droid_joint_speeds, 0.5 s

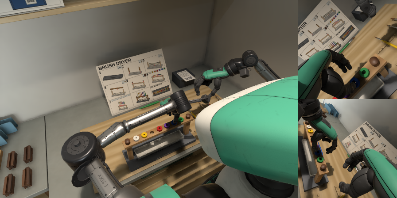R joints 31 60 -2 121 92 -79 -3, 438 -217 250, 0 25 -97, 72 68 17, 33, tips 15 23 124, 24 71 125, 6 71 125, -10 40 66, -21 39 60. L joints 92 23 -84 115 51 -85 76, 443 -65 173, 2 -1 -100, -96 27 -2, 32, tips 14 -23 124, 24 -70 125, 7 -70 125, -10 -40 65, -22 -40 59. Torso joints 257. Base. Camera -1 247 763, 68 -30 -66, -44 -89 -5

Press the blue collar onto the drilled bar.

[0.00, -0.01, -0.01, -0.01, -0.01, 0.00, -0.01, 0.66, 0.000, 0.000, 0.000, 0.000, 0.000, 0.000, 0.000, 0.000, 0.000, 0.000, 0.000, 0.000, 0.000, 0.000, 0.000, -0.04, -0.02, -0.05, -0.05, -0.06, 0.06, 0.00, 0.66, 0.000, 0.000, 0.000, 0.000, -0.002, 0.000, 0.000, 0.000, 0.000, 0.000, 0.000, 0.000, 0.002, 0.002, 0.000, 0.003, 0.000, 0.000, 0.000]
